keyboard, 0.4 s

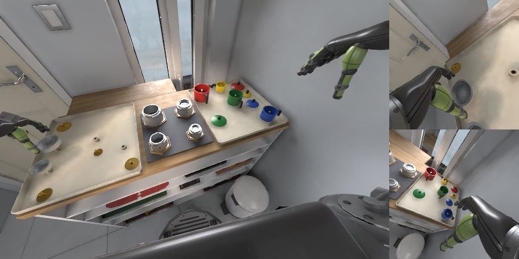R 335 187 322, 0 100 0, -20 0 98, 96, tips 15 -12 123, 21 106 124, 4 106 125, -13 107 122, -28 104 102. L -599 413 290, 1 100 2, 40 2 -92, 94, tips 15 8 124, 24 -101 125, 7 -101 125, -10 -40 66, -21 -39 59. Base. Camera 500, 0 77 64, 100 0 0

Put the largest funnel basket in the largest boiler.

L> d1 w1
